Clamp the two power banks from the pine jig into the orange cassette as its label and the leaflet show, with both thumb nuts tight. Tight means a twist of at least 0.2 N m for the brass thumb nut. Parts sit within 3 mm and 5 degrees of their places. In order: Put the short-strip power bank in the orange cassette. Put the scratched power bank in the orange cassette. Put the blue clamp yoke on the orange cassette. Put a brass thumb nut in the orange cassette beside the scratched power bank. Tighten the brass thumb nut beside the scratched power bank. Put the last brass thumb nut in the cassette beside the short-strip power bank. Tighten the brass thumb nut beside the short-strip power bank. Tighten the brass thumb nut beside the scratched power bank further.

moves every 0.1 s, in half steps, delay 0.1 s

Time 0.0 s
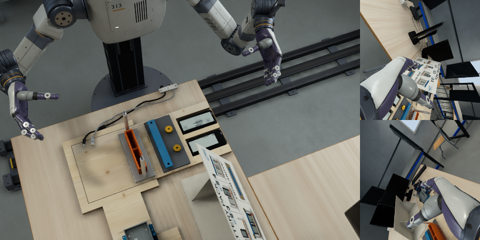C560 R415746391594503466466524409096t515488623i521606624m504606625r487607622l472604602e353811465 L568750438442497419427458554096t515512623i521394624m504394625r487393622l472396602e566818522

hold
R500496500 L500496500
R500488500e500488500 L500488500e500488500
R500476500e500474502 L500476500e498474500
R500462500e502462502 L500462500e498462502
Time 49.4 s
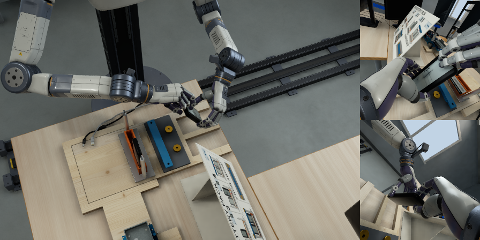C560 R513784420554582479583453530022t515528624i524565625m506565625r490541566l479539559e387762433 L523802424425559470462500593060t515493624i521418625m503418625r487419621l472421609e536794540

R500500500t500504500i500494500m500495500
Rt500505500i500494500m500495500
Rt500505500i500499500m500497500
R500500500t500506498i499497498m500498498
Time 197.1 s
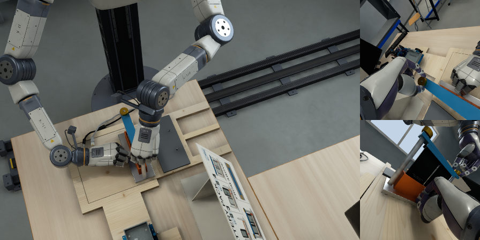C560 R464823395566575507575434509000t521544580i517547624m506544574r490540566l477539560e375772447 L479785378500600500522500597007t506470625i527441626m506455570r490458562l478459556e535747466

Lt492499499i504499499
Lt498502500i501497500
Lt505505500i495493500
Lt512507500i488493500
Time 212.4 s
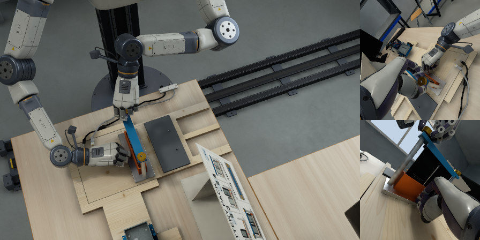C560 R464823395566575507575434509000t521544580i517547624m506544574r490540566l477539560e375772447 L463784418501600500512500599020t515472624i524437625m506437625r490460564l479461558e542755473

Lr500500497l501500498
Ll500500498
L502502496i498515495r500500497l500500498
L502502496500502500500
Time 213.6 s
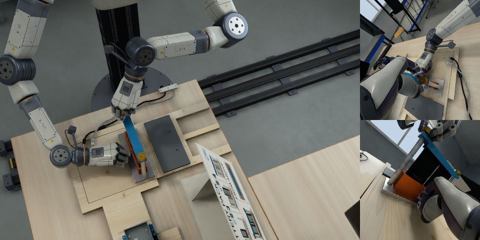C560 R464823394565575507575434509000t521544580i519547624m506544574r490540566l477539560e375772447 L464785418501600500549500587017t520471624i524437625m506440625r490459557l478459551e548753475

Ri501486494 L498500498500534502500
Ri500487494 L498500498502532502500t494470488m500510495
Ri501488494 L498500498502524500500
L498500496500516500500
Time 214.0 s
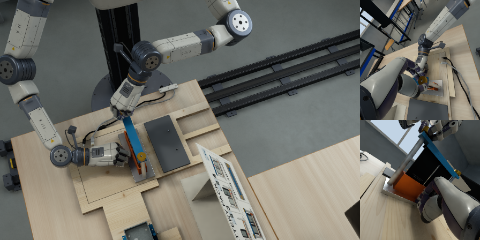C560 R464823395565575507575434509000t521544580i518546624m506544574r490540566l477539560e375772447 L464784418500600500568500574016t521470624i524437625m505440624r490457556l478459551e551749475

Ri502487494 L498502498500512500500t492471488
L498502498500510500500
Ri502488494 L498502496500510500500
Ri502490495 L500500496500510500500t491471488
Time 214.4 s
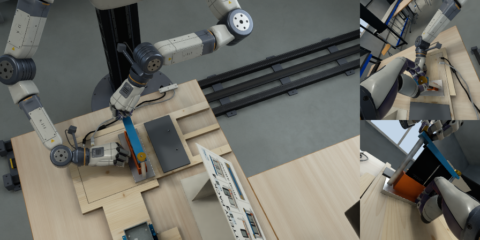C560 R464823395565575507575434509000t521544580i518546624m506544574r490540566l477539560e375771447 L463785418500600500572500570016t521470624i524437625m505440624r490457556l478459551e552749475

Ri501490495 L500500498500510500500
L498502498500508500500
Ri502490496 L498502496502508500500t490471488
Ri502491496 L500500496502508500500
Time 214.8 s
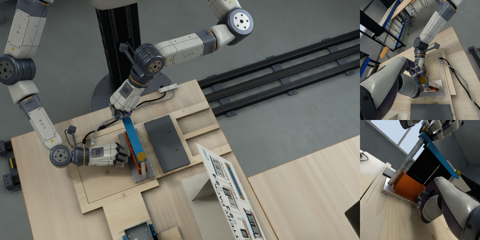C560 R464823395565575507575434509000t521544580i517548624m506544574r490540566l477539560e375772447 L463785418500600499575500566016t520470624i524437625m504440624r490457556l478459551e552748475

Ri502490496 L500500496500508502500
Ri502488495 L500500496500508502500t489471487
Ri502488495 L500502496500512500500
Ri502487494 L500502496500518500500
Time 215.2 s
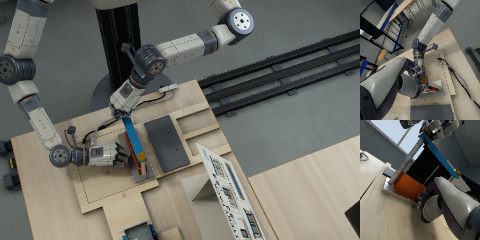C560 R464823395565575507575434509000t521544580i517548625m506544574r490540566l477539560e375771447 L463784418500600500578500562016t519470624i525438625m504440624r490457556l478459551e552748475

R498524502i502486493 L500502496500500500500t489471487m502511495
hold
hold
Ri503486494 Lt490472488
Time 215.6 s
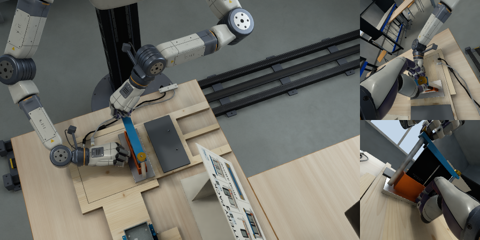C560 R464823395566575507575434509000t521544580i517547624m506544574r490540566l477539560e375772447 L463784418500600500579500562017t517470624i525438625m506438625r490457556l478459551e552748475

hold
Lt495474490i497514495m500511495
Ri503487494 Lt495488496i498506498m500505498
Lt500501500i500499500m500499500
Lt500503500i500497500m500497500
Lt499504500i500496500m500495500
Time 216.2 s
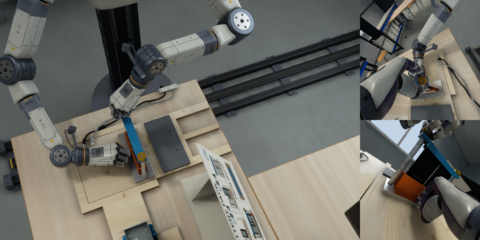C560 R464823395565575507575434509000t521544580i517547624m506544574r490540566l477539560e375772447 L463784418500600500579500562019t517471624i525437625m505438625r490457556l478459551e552748475

Ri503486494 Lt498505500i499493500m501494500r500501502l500501502
Lt498504500i499495500r500502506l500502505
Ri503487494 Lt499502500r500501504l500501504
Ri502488494 Lt499502500i499498500m500497500r500503504l501502503
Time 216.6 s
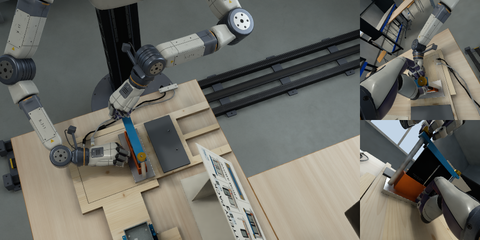C560 R464823395565575507575434509000t521544580i517547624m506544574r490540566l477539560e375772447 L463784418500600500579500561031t516477624i525430625m506431625r490458558l478460553e552748475

R494518501i502489495 L502488496t499503500i499496500m500496500r500502504l501501504
R490508499i502487494 L502468496t499502500i500498500m500498500
R486494500i500489494 L509448495498496502500t500503500i500497500m500497500l500499503
R479478496500502504500i500489494 L521436493495492505500i500498500r500499502l500500501
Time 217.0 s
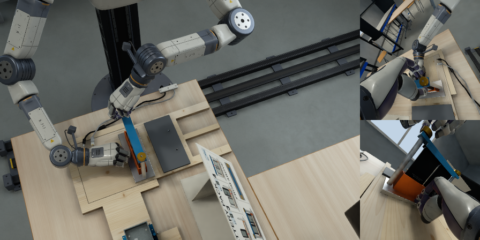C560 R464823395565576507575435509000t521544580i520544623m506544574r490540566l477539560e374771447 L464780417500600500579500561037t515479624i524427625m506427625r490461564l479461558e553746474

R473464491501506506500i501493496 L547446490489486509500t500504500i500496500m500496500l500500501
R471454489501510506500i498506503 L573466485483478512500t500502500i500498500m500498500
R462452486501514510500i498510505 L591488483480472517500t500504500i500496500m500496500
R454448483499518512500i498510505 L595494482478472517500t500502500i500498500m500498500
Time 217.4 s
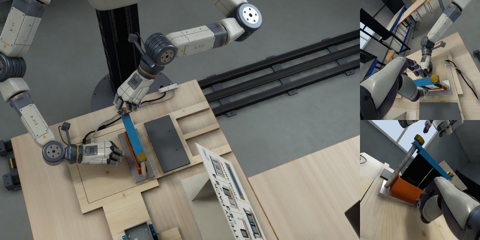C560 R459817393562578505578437506000t521544580i519537619m506544574r490540566l477539560e367767448 L472771415495600493573509568044t515482624i524424625m506424625r490460566l478461559e560745478

R447446482500522514500i499507503 L593496483478472517500t500505500i500496500m500496500
R447444482500522514500 L590494481478472517500t500502500i500498500m500498500
R452448484502520514500 L590494481476470517500t500505500i500496500m500496500
R458454485501518512500 L590494481478472517500t500502500i500498500m500498500
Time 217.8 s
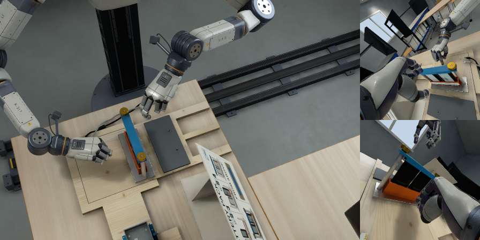C560 R447805389554584496584446493000t521544580i517548625m506544574r490540566l477539560e352753450 L492769410485595473553531579051t515486624i524420625m506420625r490460566l478461560e574751497

R468464488501514508500 L581496484480476515500t500504500i500496500m500496500
R474474489501512506500 L565498486483480512500
R485486494 L539500491491486507500
R494494497500502502500 Le505500511
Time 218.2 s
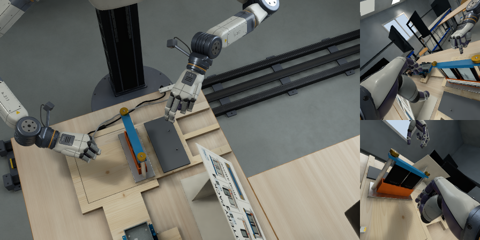C560 R442799387549587492586451485000t521544580i517548625m506544574r490540566l477539560e347747451 L506768407481590460538544581059t515490624i524416625m506416625r490460566l478461560e578755507

R498500498
hold
hold
hold
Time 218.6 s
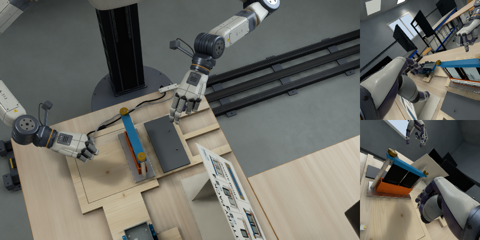C560 R441798386548587492586452484000t521544580i517548625m506544574r490540566l477539560e346746451 L508768406482589458535546581060t515490624i524416625m506416625r490460566l478461560e578755508

hold
L500498502
L498498502
L498498502
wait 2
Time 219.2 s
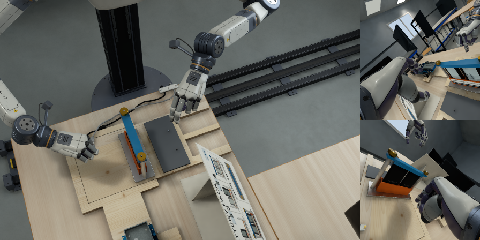C560 R441798386548587492586452484000t521544580i517548625m506544574r490540566l477539560e346746451 L508768407482589458535546581060t515490624i524416625m506416625r490460566l478461560e578755508

hold
hold
hold
hold
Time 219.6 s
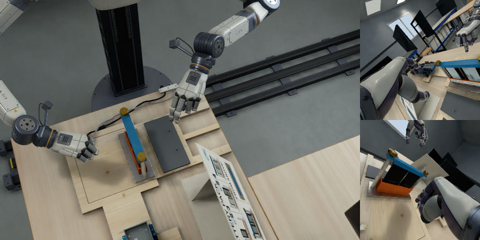C560 R441798386548587492586452484000t521544580i517548625m506544574r490540566l477539560e346746451 L508768407482589458535546581060t515490624i524416625m506416625r490460566l478461560e578755508

hold
hold
hold
